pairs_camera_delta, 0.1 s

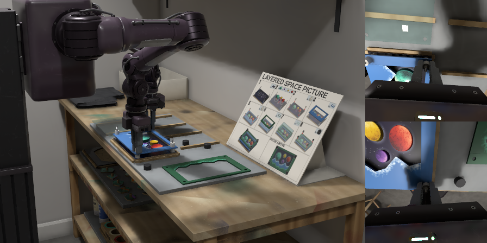R -151 91 1651, 0 96 28, 54 24 -81, 15. L -126 18 1891, 0 96 28, 91 -11 40, 14. Base. Camera 609, 0 -96 -28

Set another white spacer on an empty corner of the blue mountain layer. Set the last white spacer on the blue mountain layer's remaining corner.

R: position x=-1 y=+0 z=-1 rotation rx=+0.1 ry=+0.0 rz=-0.1 grip=+15 | L: position x=-1 y=-2 z=-1 rotation rx=+0.2 ry=+0.0 rz=-0.3 grip=+12 | base forward=+0 left=+0 turn_left=+0.0
